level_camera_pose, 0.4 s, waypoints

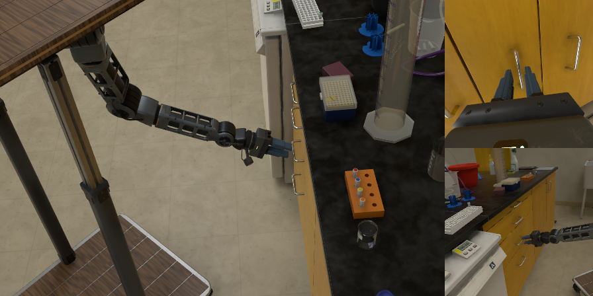R 85 1509 1433, 93 36 -8, -36 93 -2, 27. Camera 2118, -7 72 69, 100 9 0
R521877608593536492464593498027

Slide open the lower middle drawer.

R528880608593537492463593499017
